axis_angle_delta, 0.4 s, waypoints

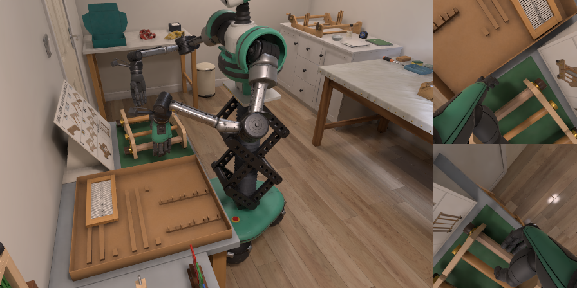R 500 -171 123, 0 87 -50, 10 -49 -86, 38, tips 15 20 124, 21 73 125, 4 74 126, -13 74 122, -27 76 109. L 476 173 122, 10 -87 -49, -3 -49 87, 96, tips 15 36 106, 21 -129 107, 4 -130 108, -12 -131 104, -31 -125 83. Base. Camera 565 1252 750, -27 -80 -54, -95 32 0

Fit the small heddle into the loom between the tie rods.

right position: -0.1 0.0 0.0; rotation: -0.15 0.97 0.21 0.1; gripper: 3.8; thumb: 0.0 0.0 0.0; middle: 0.0 0.0 0.0; little: 0.0 0.1 0.0
left position: 0.0 0.0 0.0; rotation: 0.19 0.97 -0.14 0.1; thumb: 0.0 0.0 0.0; index: 0.0 0.0 0.0; middle: 0.0 0.0 0.0; ring: 0.0 0.0 0.0; little: 0.0 0.0 0.0
base: 0.0 0.0 0.0
